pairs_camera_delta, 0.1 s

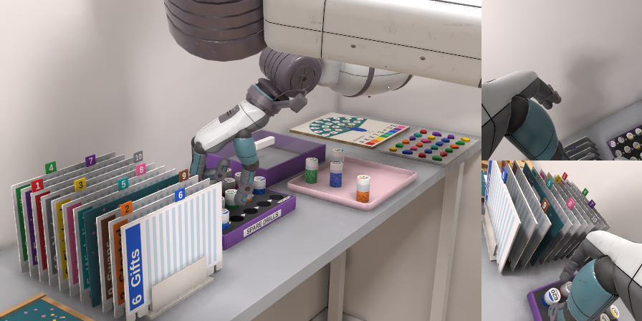R -33 61 1157, -1 94 33, -100 2 -9, 24, tips 21 27 153, 22 89 155, 9 54 90. L -91 -352 1009, 0 94 33, 82 19 -54, 119, tips 22 14 152, 30 -130 154, 6 -130 154. Camera 1325, 0 -94 -33

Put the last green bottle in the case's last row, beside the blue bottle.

R: position x=+18 y=-21 z=+24 rotation rx=+0.0 ry=+0.5 rz=+0.2 grip=+1 thumb thumb_x=+0 thumb_y=+0 thumb_z=+0 index index_x=+0 index_y=+0 index_z=+0 middle middle_x=+0 middle_y=+0 middle_z=+3 | L: position x=+0 y=+0 z=+0
